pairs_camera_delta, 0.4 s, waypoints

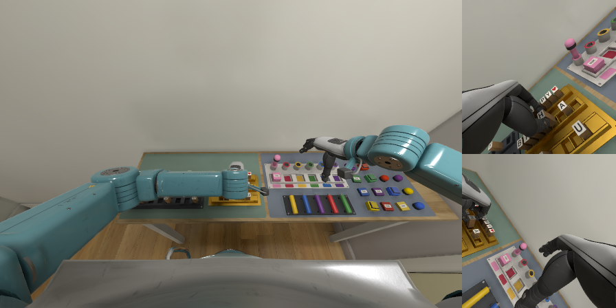R 272 31 508, 1 60 80, -29 -76 58, 96, tips 15 -12 123, 21 106 124, 4 106 125. L 24 109 608, 0 61 80, 1 80 -61, 3, tips 15 -33 124, 16 -59 125, 7 -45 63. Base. Head 0 53. Camera 625, 0 -61 -80

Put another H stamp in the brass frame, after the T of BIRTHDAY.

R: position x=+0 y=+0 z=+0 | L: position x=-1 y=+3 z=+6 grip=-3 thumb thumb_x=+2 thumb_y=-11 thumb_z=-4 index index_x=+2 index_y=+11 index_z=-4 middle middle_x=+0 middle_y=+0 middle_z=+0
